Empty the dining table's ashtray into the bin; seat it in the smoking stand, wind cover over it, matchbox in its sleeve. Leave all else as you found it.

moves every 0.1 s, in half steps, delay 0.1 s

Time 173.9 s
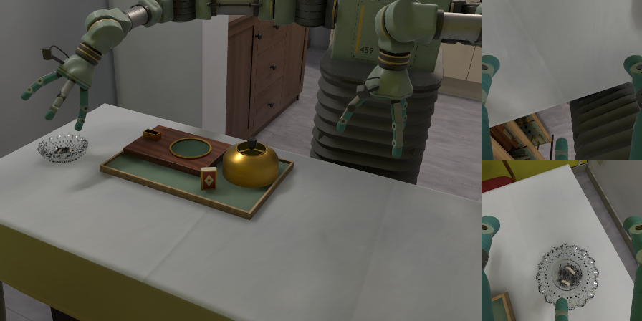C530 R387633525450575456471533590142t500418647i571541647m429541647e457583609 L576620490500600500405500531142t500582647i571459647m429459647e646561484

R487552499
R494546501
R507528507
R517512514
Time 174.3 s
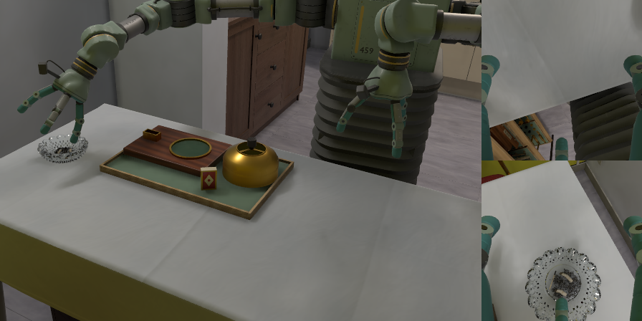C530 R383642525450574456471533590142t500418647i571541647m429541647e457585605 L576620490500600500405500531142t500582647i571459647m429459647e646561484

R525502521
R529498526
R538496534
R550496541
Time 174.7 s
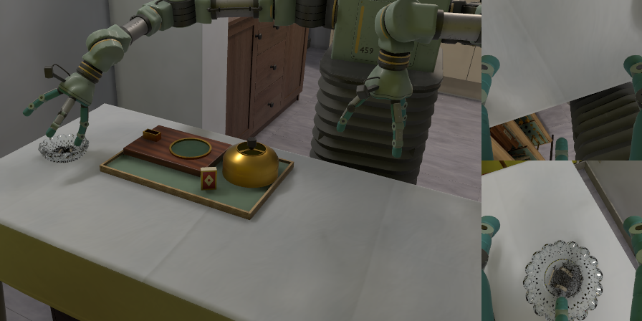C530 R386644527449574456471533590142t500418647i571541647m430540647e457585610 L576620490500600500405500531142t500582647i571459647m429459647e646561484

R557496548m497502499
R560496551
R560496551m496502498
R560498551
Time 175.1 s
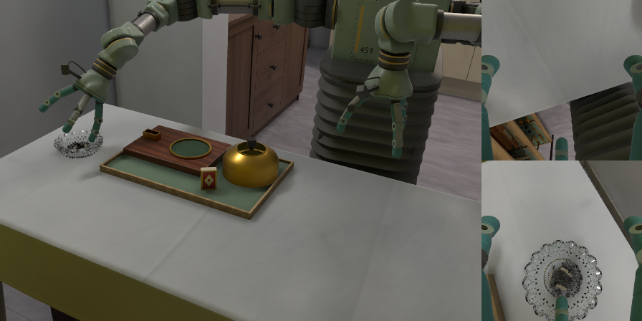C530 R394644534449574456471533590142t500418647i571541647m431540648e458584621 L576620490500600500405500531142t500582647i571459647m429459647e646561484

R560498551m496502498
R559498549
R551496542
R539494532
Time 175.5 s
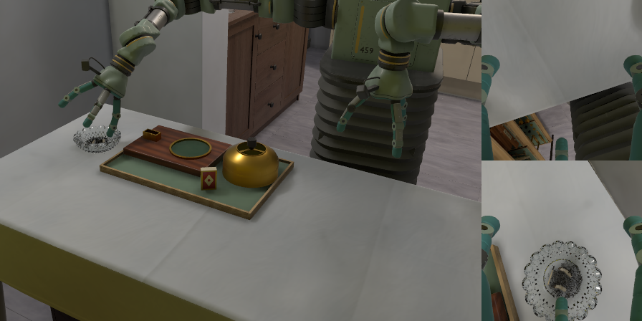C530 R404644542449574456471533590142t500418647i571541647m430540647e460581632 L576620490500600500405500531142t500582647i571459647m429459647e646561484

R520478517m496502498
R506460506502500497500
R496446500512502484500
R493442496525504469500m501500500
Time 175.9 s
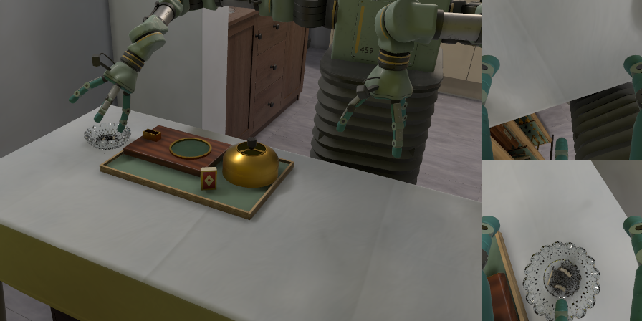C530 R408641546450575457472533590142t500418647i571541647m427542646e461580637 L576620490500600500405500531142t500582647i571459647m429459647e646561484

R498454496537504453500m502499501
R504470498544504443500m502499501
R507482500548504440500m502499501
R511488502547504442500e485492350 Le496502500
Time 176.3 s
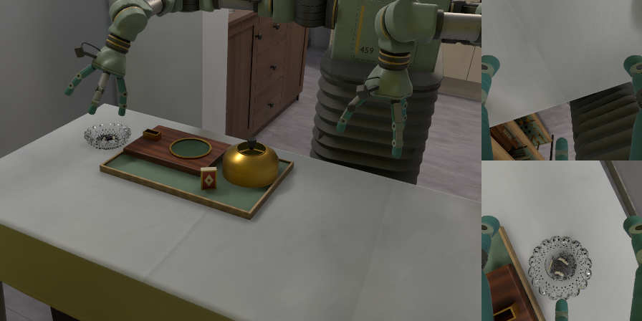C530 R407635547467590473480522596142t500418647i571541647m428542646e459581626 L576620490500600500405500531142t500582647i571459647m429459647e646561484

R511490502540504452500
R511488502531504463500 L503498502
R508490503518502479500
hold
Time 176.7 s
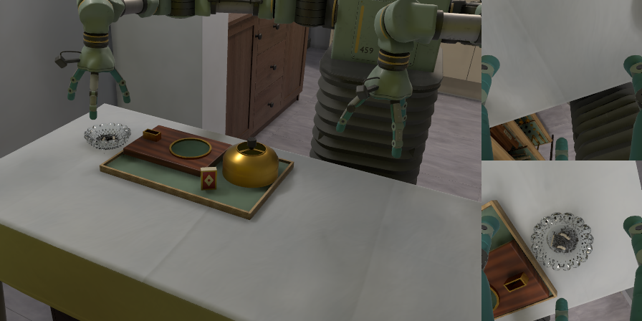C530 R409634547496600496486504599142t500418647i571541647m429541646e457579604 L576620490500600500405500531142t500582647i571459647m429459647e646561484

hold
R502496504
hold
hold
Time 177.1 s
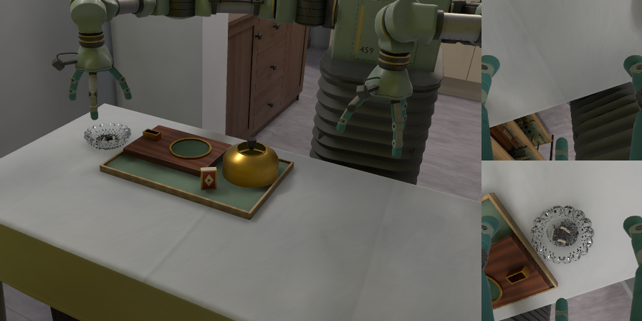C530 R409633547500600500487500599142t500418647i571541647m429541647e457578600 L576620490500600500405500531142t500582647i571459647m429459647e646561484

hold
R507514504500496500500
R512536508500490500500
R519570515500484500500
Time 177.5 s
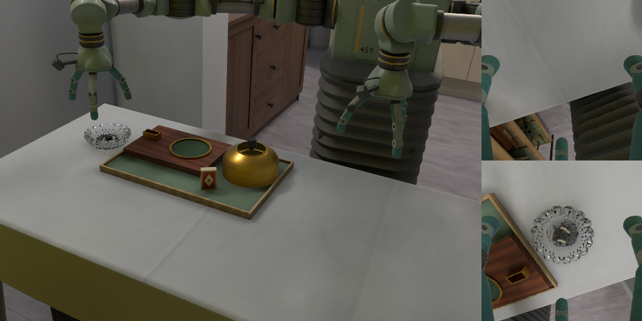C530 R409633547500600500486500599142t500418647i571541647m429541647e457578600 L576620490500600500405500531142t500582647i571459647m429459647e646561484

R522592517500480500500
R520598513500484500500
R515592510500488500500
R508578505
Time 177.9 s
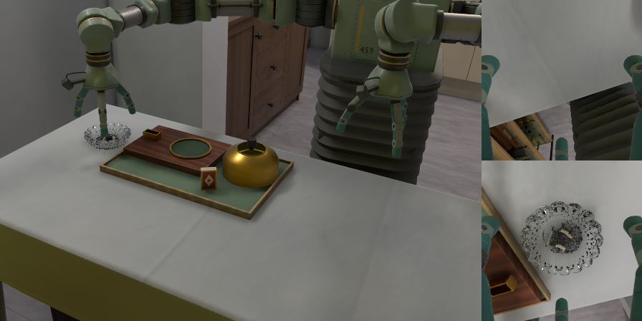C530 R412648549500600500476500597142t500418647i571541647m429541647e457584604 L576620490500600500405500531142t500582647i571459647m429459647e646561484

R505564503
R503538502
R503518502
hold
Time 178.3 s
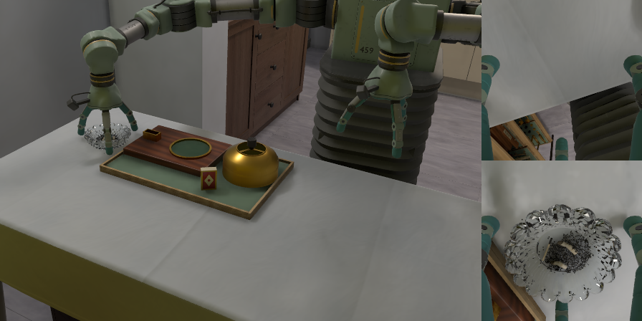C530 R413660550500600500474500597142t500418647i571541647m429541647e457588604 L576620490500600500405500531142t500582647i571459647m429459647e646561484

hold
hold
Rt500504500i497498500m504498500
Rt500512500i490494500m511494500
Rt500512500i490494500m510494500
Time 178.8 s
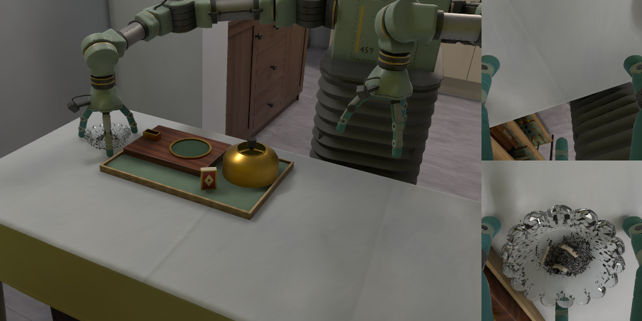C530 R413661550500600500474500597142t500419647i570540647m430540647e457588604 L576620490500600500405500531142t500582647i571459647m429459647e646561484

Rt500510500i491495500m509494500
Rt500506500i491495500m509494500
Rt500505500i491495500m510495500
Rt500505500i501501500m510495500
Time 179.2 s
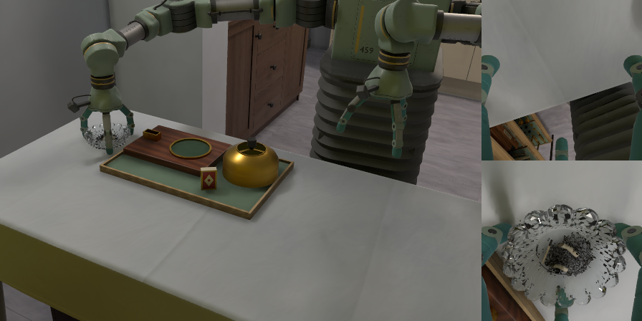C530 R413661550500600500474500597113t500434647i556532647m445531647e457588604 L576620490500600500405500531142t500582647i571459647m429459647e646561484

Rt500504500m499501500
Rt500503501i488493501m509495501
R502494501t500513501i474485499m521487499
R502492501t500521500i467481496m531481495
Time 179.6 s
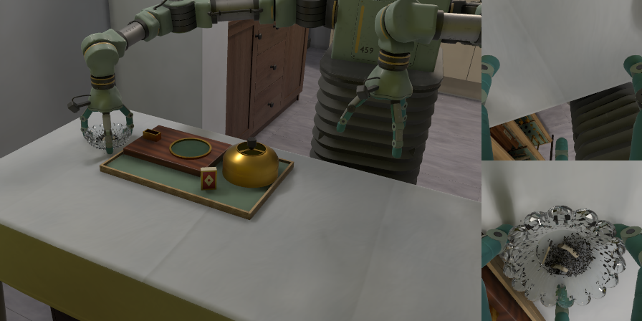C530 R413661550500600500474500597109t500436647i554531647m448530647e457588604 L576620490500600500405500531142t500582647i571459647m429459647e646561484

R504476500t500522500i472484497m529483496
R504454500t500522500i474486498
R504428500t500520501
R504410500i475485499
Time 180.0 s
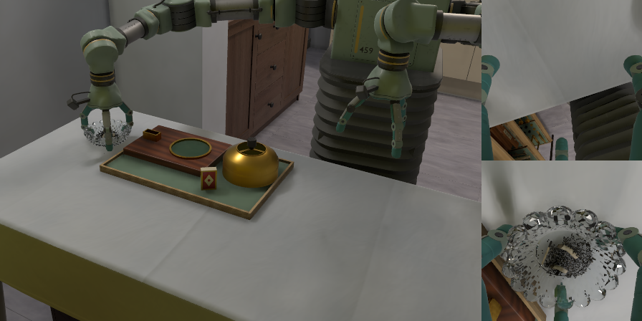C530 R413657550500600500474500597102t500437647i551529646m451527646e457587604 L576620490500600500405500531142t500582647i571459647m429459647e646561484

R507412497499502502500t500520500
R509424494
R509450494t500521500i473487499m525487498
R507472497500502500500
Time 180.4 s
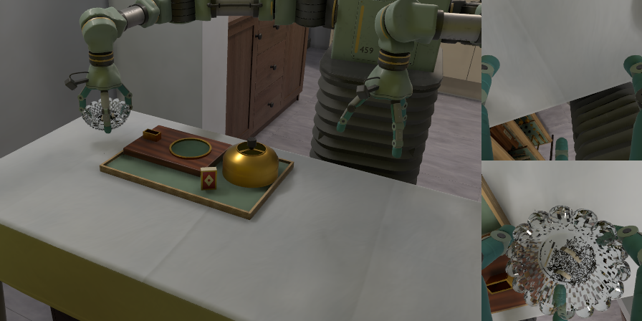C530 R414644549500600500475500597100t500437647i552527646m452524646e457583606 L576620490500600500405500531142t500582647i571459647m429459647e646561484

hold
hold
hold
R504494500
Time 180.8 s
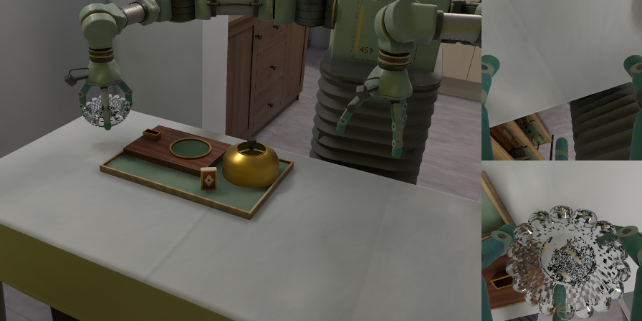C530 R414643549500600500475500597100t500437647i552527646m452524646e457582606 L576620490500600500405500531142t500582647i571459647m429459647e646561484

hold
hold
Ri474486498m524488498
hold
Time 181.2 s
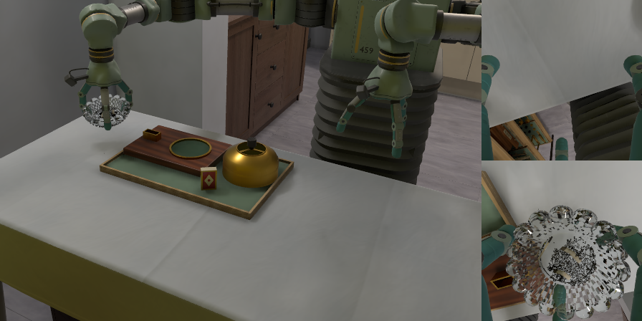C530 R414643549500600500475500597100t500437647i552527646m452524646e457582606 L576620490500600500405500531142t500582647i571459647m429459647e646561484

hold
hold
hold
hold
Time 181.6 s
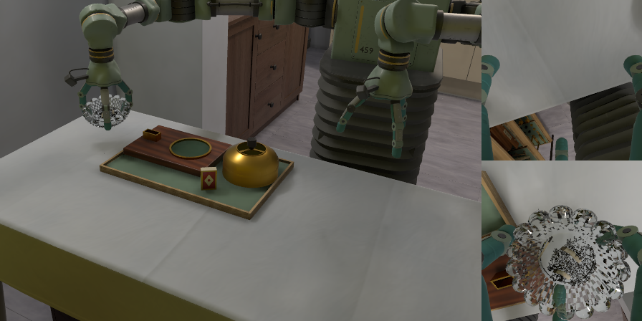C530 R414643549500600500475500597100t500437647i552527646m452524646e457582606 L576620490500600500405500531142t500582647i571459647m429459647e646561484

hold
hold
hold
hold
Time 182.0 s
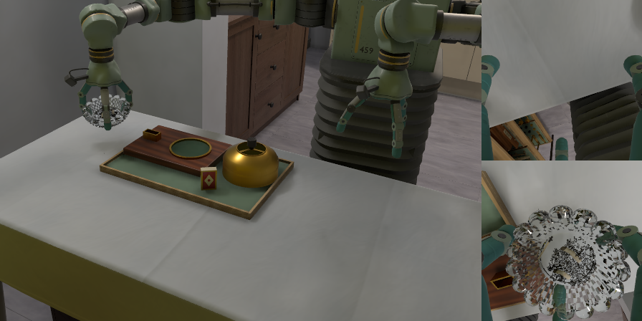C530 R414643549500600500475500597100t500437647i552527646m452524646e457582606 L576620490500600500405500531142t500582647i571459647m429459647e646561484

hold
hold
Ri474485498m523487498
hold
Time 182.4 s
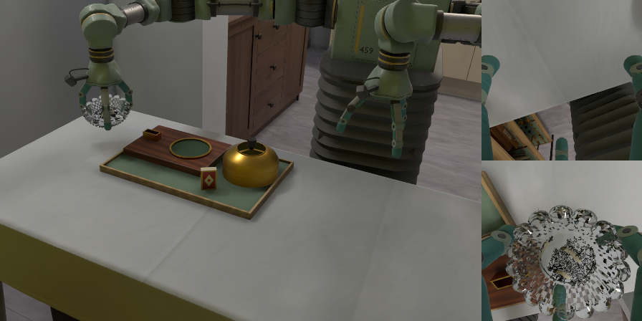C530 R414643549500600500475500597100t500437647i552527646m452524646e457582606 L576620490500600500405500531142t500582647i571459647m429459647e646561484

hold
hold
hold
hold
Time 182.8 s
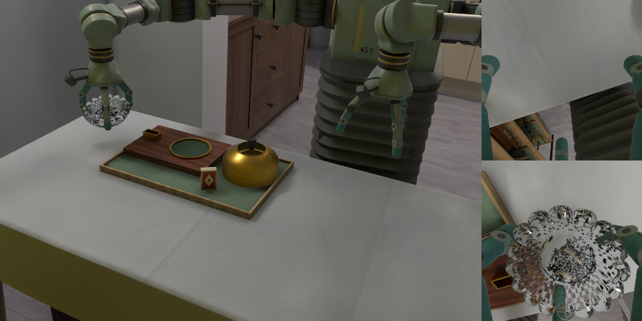C530 R414643549500600500475500597100t500437647i552527646m452524646e457582606 L576620490500600500405500531142t500582647i571459647m429459647e646561484

hold
hold
hold
hold
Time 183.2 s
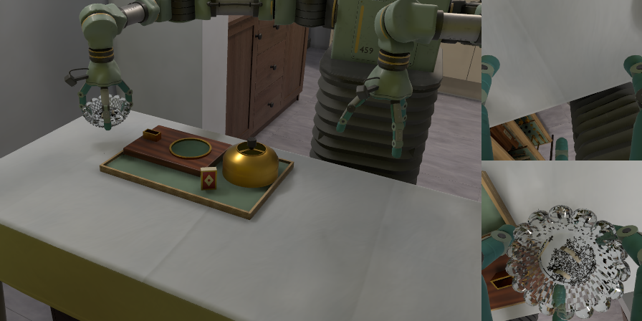C530 R414643549500600500475500597100t500437647i552527646m452524646e457582606 L576620490500600500405500531142t500582647i571459647m429459647e646561484

hold
hold
hold
hold
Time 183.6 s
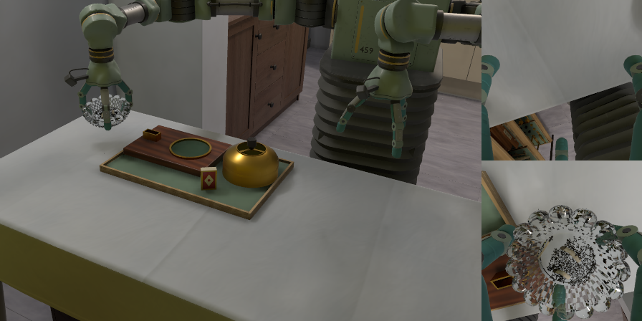C530 R414643549500600500475500597100t500437647i552527646m452524646e457582606 L576620490500600500405500531142t500582647i571459647m429459647e646561484

hold
hold
Rt499521499m523486498
hold
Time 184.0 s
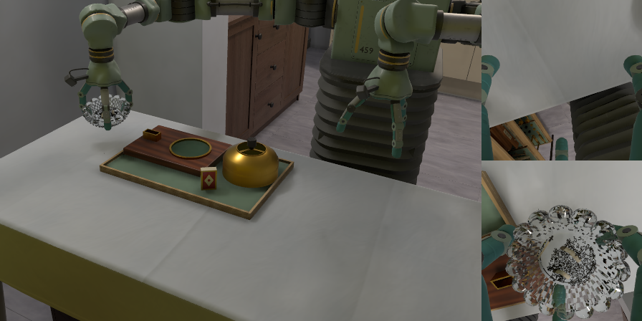C530 R414643549500600500475500597100t500437647i552527646m452523646e457582606 L576620490500600500405500531142t500582647i571459647m429459647e646561484

hold
Rt499521500i475485499
hold
hold
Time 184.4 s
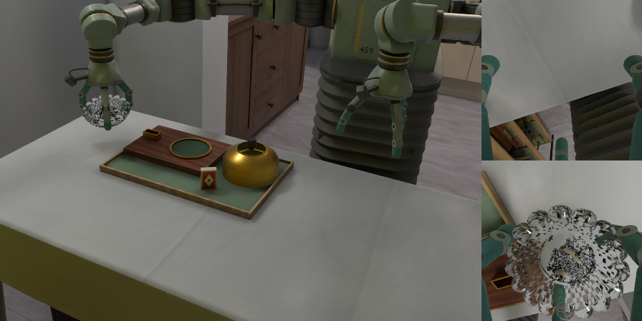C530 R414643549500600500475500597100t500437647i552526646m452523646e457582606 L576620490500600500405500531142t500582647i571459647m429459647e646561484

hold
hold
hold
hold
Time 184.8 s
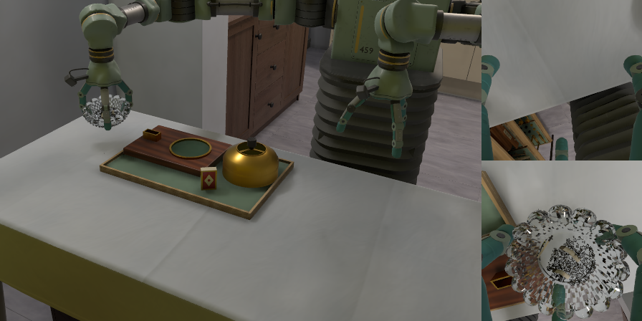C530 R414643549500600500475500597100t500436647i552526646m452523646e457582606 L576620490500600500405500531142t500582647i571459647m429459647e646561484

hold
hold
hold
hold
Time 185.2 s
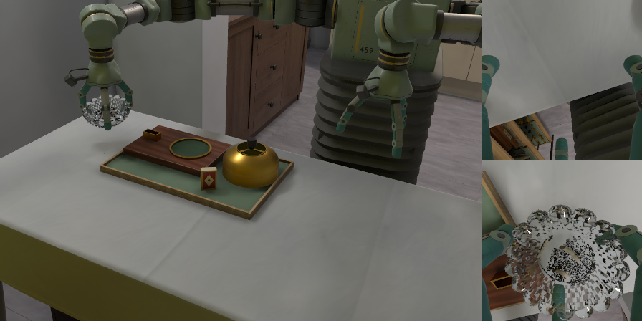C530 R414643549500600500475500597100t500436647i552526646m452523646e457582606 L576620490500600500405500531142t500582647i571459647m429459647e646561484

hold
hold
hold
Rt499521500i475484499m522487499
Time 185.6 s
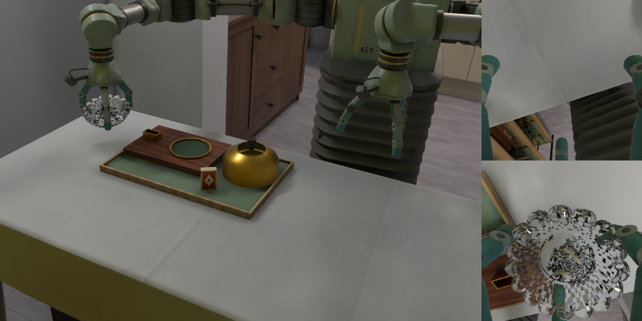C530 R414643549500600500475500597100t500436647i552526646m452523646e457582606 L576620490500600500405500531142t500582647i571459647m429459647e646561484

hold
hold
Rt499520500
hold
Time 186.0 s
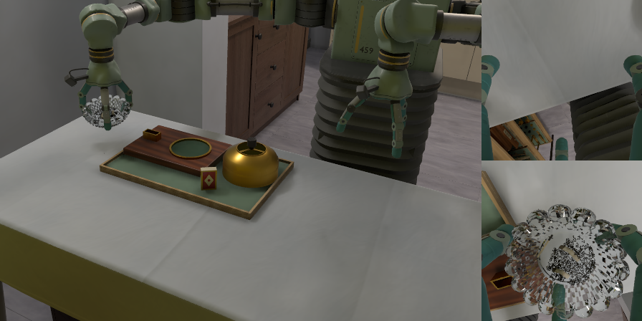C530 R414643549500600500475500597101t500436647i552525646m452523646e457582606 L576620490500600500405500531142t500582647i571459647m429459647e646561484

hold
hold
hold
hold
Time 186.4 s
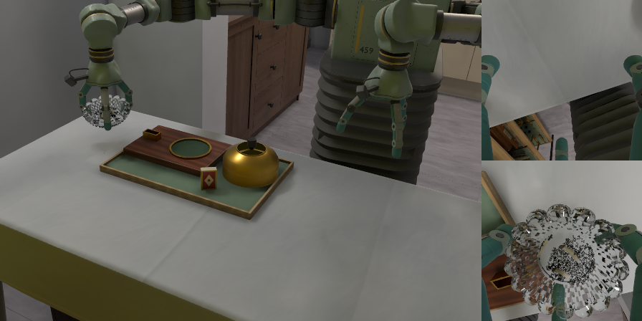C530 R414643549500600500475500597101t500435647i552525646m452522646e457582606 L576620490500600500405500531142t500582647i571459647m429459647e646561484

R502510504
R500530504
R498552506t499521500i475486499m521487498
R498564506
